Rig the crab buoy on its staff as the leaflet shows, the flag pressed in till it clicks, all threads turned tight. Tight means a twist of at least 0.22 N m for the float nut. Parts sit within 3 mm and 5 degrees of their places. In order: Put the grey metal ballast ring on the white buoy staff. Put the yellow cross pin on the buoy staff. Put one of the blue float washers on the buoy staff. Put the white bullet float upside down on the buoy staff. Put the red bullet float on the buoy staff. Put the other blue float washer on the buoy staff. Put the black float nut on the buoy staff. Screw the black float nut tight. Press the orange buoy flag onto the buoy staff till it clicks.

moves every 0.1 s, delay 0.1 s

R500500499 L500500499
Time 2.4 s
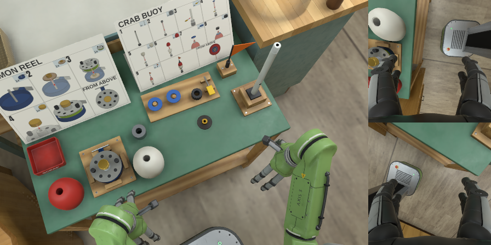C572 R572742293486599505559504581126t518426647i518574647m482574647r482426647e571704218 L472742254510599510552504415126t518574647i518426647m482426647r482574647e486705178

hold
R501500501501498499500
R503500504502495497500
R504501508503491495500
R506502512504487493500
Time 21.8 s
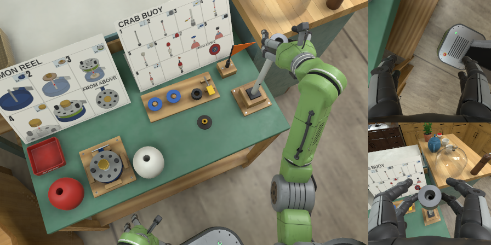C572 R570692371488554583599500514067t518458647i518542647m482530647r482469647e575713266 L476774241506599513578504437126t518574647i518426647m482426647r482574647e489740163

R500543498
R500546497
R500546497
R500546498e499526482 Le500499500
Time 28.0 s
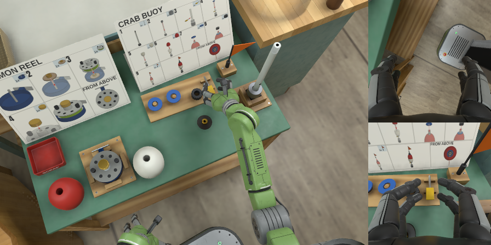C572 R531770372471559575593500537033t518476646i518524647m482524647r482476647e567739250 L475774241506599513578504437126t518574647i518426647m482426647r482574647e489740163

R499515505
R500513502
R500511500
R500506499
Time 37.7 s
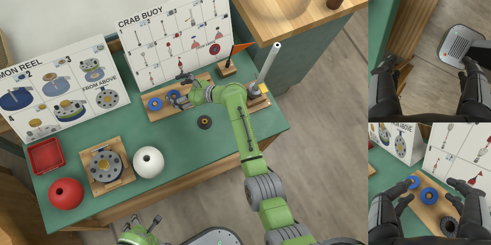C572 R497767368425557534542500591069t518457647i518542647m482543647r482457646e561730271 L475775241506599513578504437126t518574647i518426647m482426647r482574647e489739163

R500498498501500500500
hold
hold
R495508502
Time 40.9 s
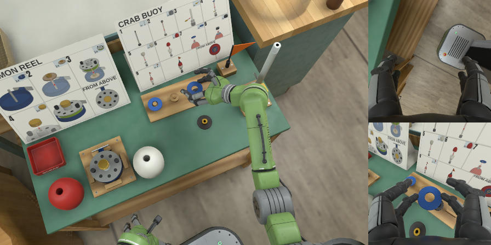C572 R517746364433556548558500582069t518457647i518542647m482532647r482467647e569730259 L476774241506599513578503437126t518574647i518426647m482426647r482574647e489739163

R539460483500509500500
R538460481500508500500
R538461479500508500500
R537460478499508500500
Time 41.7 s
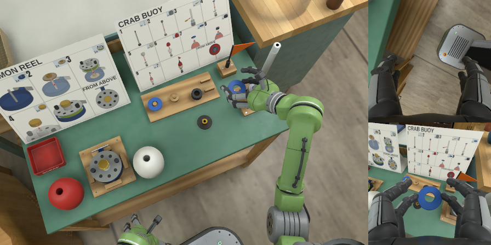C572 R549714349447556564577500564069t518457647i518542647m482532647r482467647e575724248 L475774241506599513578503437126t518574647i518426647m482426647r482574647e489739163

R538457500499511499500
R538457505500512499500
R537456510500512500500
R535457513500512500500
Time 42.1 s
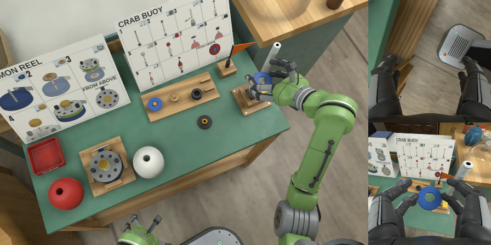C572 R564697350458557571586500552069t518457647i518542647m482532647r482467647e579714254 L475774241506599513578504437126t518574647i518426647m482426647r482574647e489739163

R529464514500510499500
R522472512501508499500
R513484507501505500500
hold
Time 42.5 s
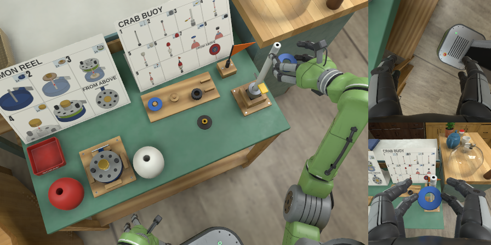C572 R576683356467557575592500540069t518457647i518542647m482532647r482467647e583706260 L476774241506599513578504437126t518574647i518426647m482426647r482574647e489739163

hold
R499499498
hold
hold
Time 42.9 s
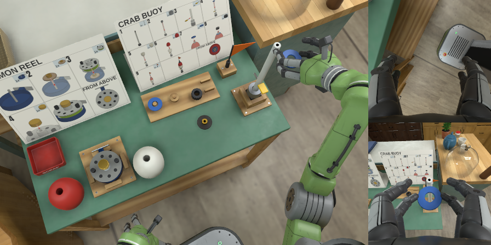C572 R576683356467556576592500540069t518457647i518542647m482532647r482467647e583706260 L476774241506599513578504437126t518574647i518426647m482426647r482574647e489739163

R499499498
hold
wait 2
R494500512e499501512
R488501526e498502523 Le500500500
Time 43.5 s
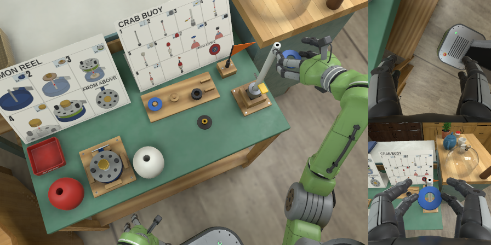C572 R575683359467556576592500540069t518457647i518542647m482532647r482467647e582706262 L476774241506599513578504437126t518574647i518426647m482426647r482574647e489739163

R485502533501500501500
R487503530
R491507519
R496510507
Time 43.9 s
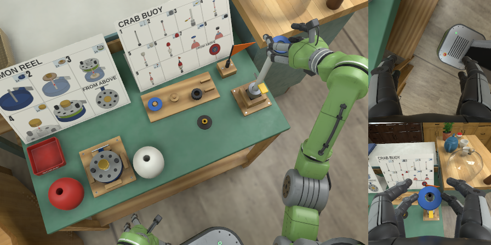C572 R570685370467556576592501540069t518457647i518542647m482532647r482467647e581705270 L476775242506599513578503437126t518574647i518426647m482426647r482574647e489739163

R499511500
R500511498
R500516498
R499522499
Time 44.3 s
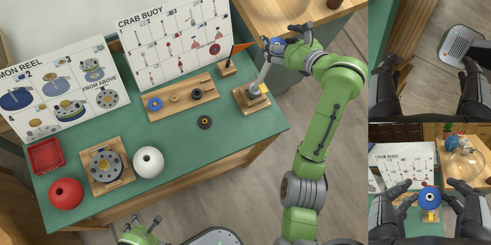C572 R570691370467555576592500540069t518457647i518542647m482532647r482467647e581709268 L476774241506599513578504437126t518574647i518426647m482426647r482574647e489739163

R499533499
R500540499
R500546498
R500546498
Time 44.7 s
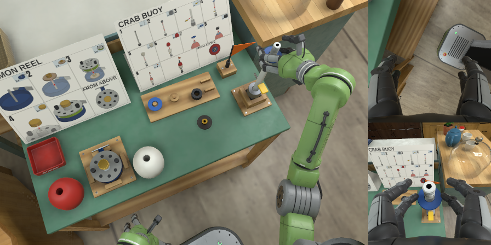C572 R570707371467556576592500540069t518457647i518542647m482532647r482467647e579718262 L476774241506599513578504438126t518574647i518426647m482426647r482574647e489739163

R500547498
R500546499
R499546499
R500546499
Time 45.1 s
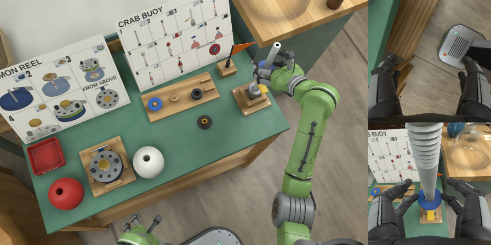C572 R570726371467556576592500540069t518457647i518542647m482532647r482467647e578727256 L476774241506599513578504437126t518574647i518426647m482426647r482574647e489739163

R500545498
R500539498
R500530498
R500519498
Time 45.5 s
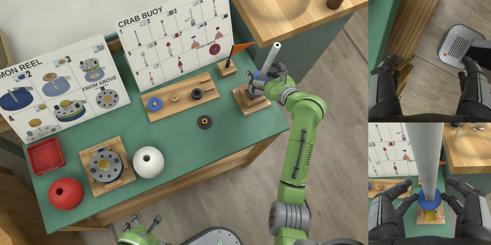C572 R570744371467556576592500540069t518457647i518542647m482532647r482467647e577732251 L476774241506599513578504437126t518574647i518426647m482426647r482574647e489739163

R500509499
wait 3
Rm500490498r500510498
Rm500499500r500501500
Rt500499500i500501500m500501500r500499500
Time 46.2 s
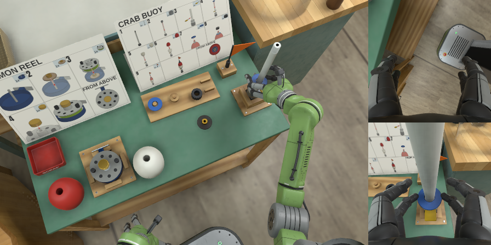C572 R570745371467556576592500540070t518456647i518543647m482534647r482465647e577733250 L476774241506599513578504437126t518574647i518426647m482426647r482574647e489739163

Rt500498500i500502500m500501500r500499500
Rt500497500i500503500m500502500r500498500
Rt500496500i500504500m500502500r500498500
Rt500492500i500509500m500513500r500487500
Rt500487500i500513500m500520500r500481500
Rt500484500i500517500m500523500r500478500
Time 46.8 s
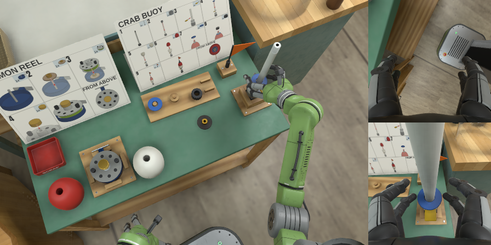C572 R570745371467556576592500540093t518445647i518554647m482548648r482451647e577733250 L476774241506599513578504437126t518574647i518426647m482426647r482574647e489739163

R500499498t500482500i500518500m500522499r500479499
Rt500483499i500517499m500520499r500481499
Rm500516499r500484499
Rt500495500
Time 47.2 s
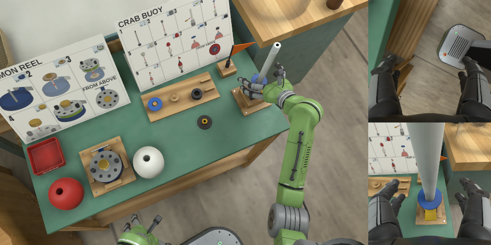C572 R570745370467556576592500540126t518426646i518573646m482573647r482428646e577733250 L476774241506599513578504437126t518574647i518426647m482426647r482574647e489739163

Rm500503500r500496500
Rt500501500
Rt500501500
R503498491
R509496477
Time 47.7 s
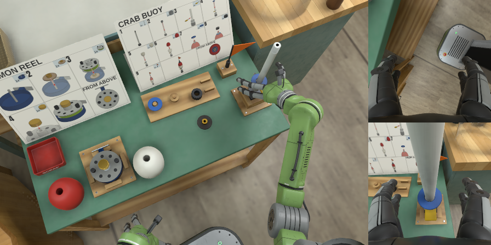C572 R570745370467556576592500540126t518426646i518574646m482574647r482426647e577733249 L475774241506599513578504437126t518574647i518426647m482426647r482574647e489739163

R511490469
R507482471501501501500e498504480 Le500499500
R497471478501502501500
R489459484501503500500
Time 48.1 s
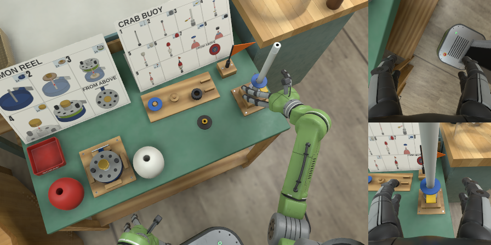C572 R573740359468555577592500539126t518426646i518574646m482574647r482426647e576734241 L476774241506599513578503437126t518574647i518426647m482426647r482574647e489739163

R483450488501504500500
R480447488501504501500
R479446488502503501500
R479446487502503501500
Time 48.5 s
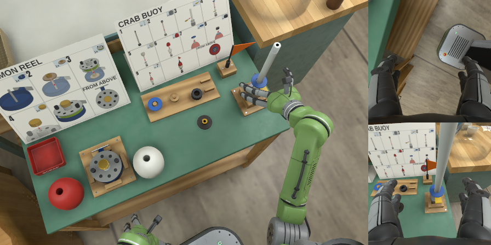C572 R567721354472553580594500533126t518426646i518574646m482574647r482426647e574729241 L475775241506599513578503437126t518574647i518426647m482426647r482574647e489739163

R479447487502503501500
R478447487502503501500
R477448487502503500500e493481515
R476449487502502500500e491483521
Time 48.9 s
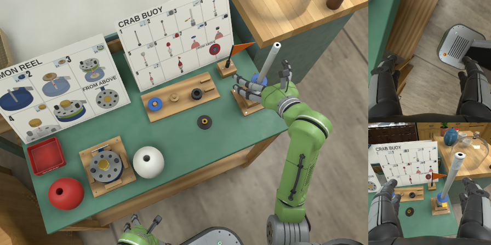C572 R558699350475550583596500529126t518426646i518574646m482574647r482426647e572722245 L476774241506599513578504437126t518574647i518426647m482426647r482574647e489739163

R474450487502502501500e488484526 Le500499500
R472451487502502501500e484484530 Le500498500
R469453486502501501500e480480526
R465457486503500500500e477480522 Le500502501
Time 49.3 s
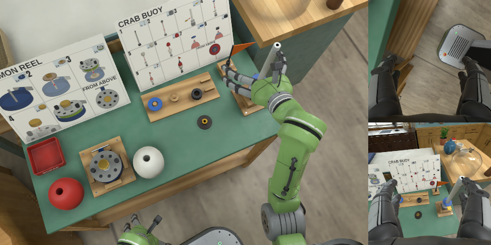C572 R547679345477548585597500526126t518426646i518574646m482574647r482426647e566715256 L475774241506599513578504437126t518574647i518426647m482426647r482574647e489738163

R461466486503498501500
R460480487503496501500
R461498490504494501500
R463519493504492501500
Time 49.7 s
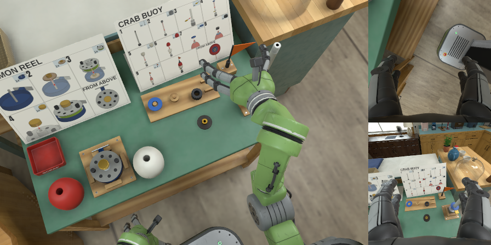C572 R531667340474544586596500529126t518426646i518574646m482574647r482426647e558711258 L475774241506599513578504438126t518574647i518426647m482426647r482574647e489739163

R466535495503490501500
R469544495503489501500
R472548493502489502500
R474549489502489502500
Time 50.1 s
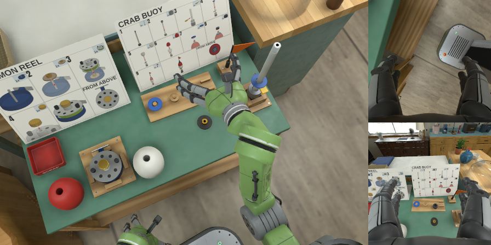C572 R515684337461540583590500543126t518426646i518574646m482574647r482426647e559725250 L475774241506599513578503437126t518574647i518426647m482426647r482574647e489739163

R475548485503488502500
R476549482503488502500
R477548481502489502500
R477548479502489502500
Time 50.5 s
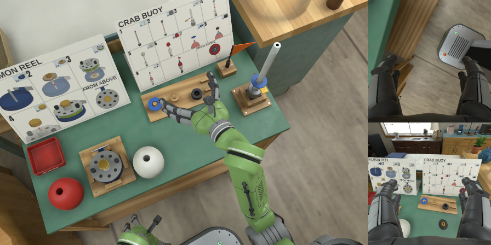C572 R505702332449536578583500555126t518426646i518574646m482574647r482426647e565737237 L475774241506599513578503437126t518574647i518426647m482426647r482574647e489739163

R478547477502489502500
R479547476502489502500
R480547475502489502500
R480547473502489502500
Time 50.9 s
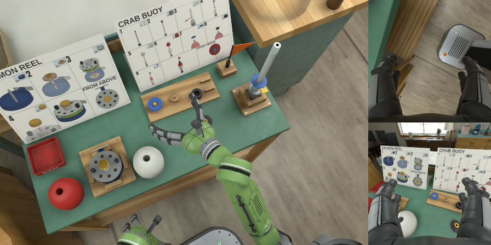C572 R496721323437533570574500567126t518426646i518574646m482574647r482426647e573743224 L475774241506599513578504437126t518574647i518426647m482426647r482574647e489739163

R480546472502489502500
R481545471502489502500
R482545471502489502500
R482545471501489503500
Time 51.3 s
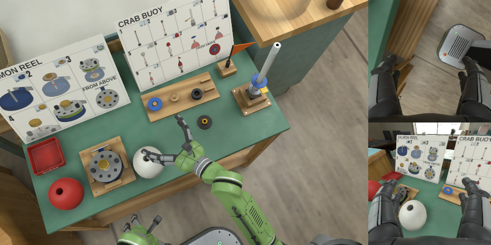C572 R487740311426529561563500577126t518426646i518574646m482574647r482426647e580746215 L475774241506599513578504437126t518574647i518426647m482426647r482574647e489739163

R483541472501490503500
R486534476501491502500
R491522484501494501500
R496510493
